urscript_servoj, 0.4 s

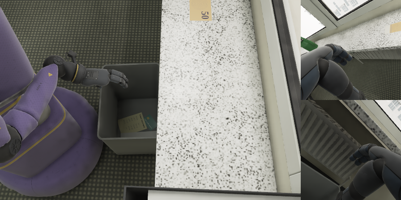R joints -8 16 -35 97 -54 -76 98, 351 -259 604, 22 -23 -95, 66 -68 31, 83, tips 17 -10 104, 26 91 107, 7 91 107. L joints 61 -2 -52 98 12 -109 55, 527 -22 946, 0 0 -100, -100 0 0, 83, tips 17 11 104, 26 -92 107, 7 -92 107. Torso joints 290. Camera 188 -694 1417, 25 33 -91, 74 -67 -4
servoj([-0.1343, 0.2770, -0.6037, 1.7012, -0.9385, -1.3195, 1.7054]) # right
rq_move(0) # right
set_thumb([0.017, -0.010, 0.104]) # right
set_index([0.026, 0.091, 0.107]) # right
set_middle([0.007, 0.091, 0.107]) # right
servoj([1.0649, -0.0361, -0.8994, 1.7129, 0.2033, -1.9095, 0.9536]) # left
rq_move(0) # left
set_thumb([0.017, 0.011, 0.104]) # left
set_index([0.026, -0.092, 0.107]) # left
set_middle([0.007, -0.092, 0.107]) # left
set_torso([0.290])

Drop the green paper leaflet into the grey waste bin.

halt
